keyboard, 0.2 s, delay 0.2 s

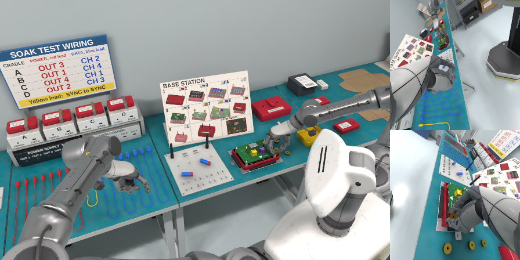R 341 944 975, 0 100 0, -100 0 4, 14, tips 16 34 134, 26 63 136, 7 65 136, -11 47 60. L -225 767 597, -12 99 -8, -80 -14 -59, 0, tips 27 -85 102, 31 -119 131, 6 -44 70, -11 -41 63. Base. Camera 998, -1 65 76, 100 1 0

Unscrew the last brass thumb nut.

R> r1 s1 q22 x13 index -1 -1 0
